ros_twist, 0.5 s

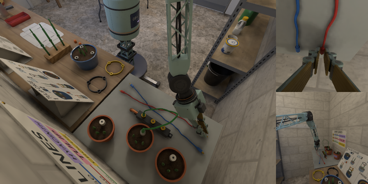R 960 -539 35, 66 -6 -75, 7 100 -2, 13. Camera 793 -880 734, -31 42 -86, 82 58 -1

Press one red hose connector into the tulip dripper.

twist: {linear: {x: -0.029, y: -0.057, z: 0.076}, angular: {x: -0.39, y: 0.29, z: 0.47}}
gripper: {position: 0.000}
